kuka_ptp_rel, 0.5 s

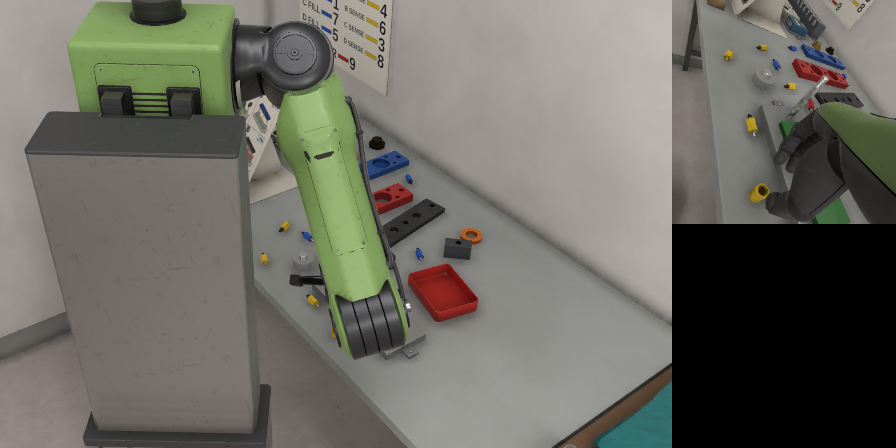R joints -46 17 115 -33 20, 215 -236 63, -1 0 -100, 100 -7 -1, 30, tips 14 24 124, 23 70 125, 6 69 125, -10 41 66. Torso joints 892. Base. Camera -868 -221 1085, 80 -1 -60, 1 -100 2

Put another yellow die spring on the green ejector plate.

PTP_REL {A1 1.66, A2 -2.26, A3 -5.48, A4 3.88, A5 -2.39}
GRIP(30.0)
